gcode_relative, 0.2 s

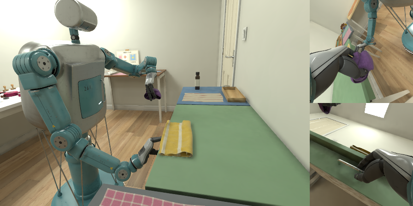R 555 -84 708, 87 47 -15, 13 7 99, 17, tips 15 31 125, 21 63 126, 4 62 125. L 430 190 864, 24 0 -97, -3 100 -1, 21, tips 18 -37 123, 21 -95 127, 4 -50 127. Base. Camera 685 -750 1132, -24 92 -30, 97 24 -6

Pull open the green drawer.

T1 G91 G1 X4.4 Y0.2 Z-0.1 A0.0 B0.0 C0.0 S7.8
T1 M100 (thumb) 0.1 1.8 0.0
T1 M100 (index) 0.0 -2.9 0.1
T1 M100 (middle) 0.1 -3.5 -0.2
T2 G91 G1 X0.0 Y0.0 Z0.0 A0.0 B0.0 C0.0 S5.7
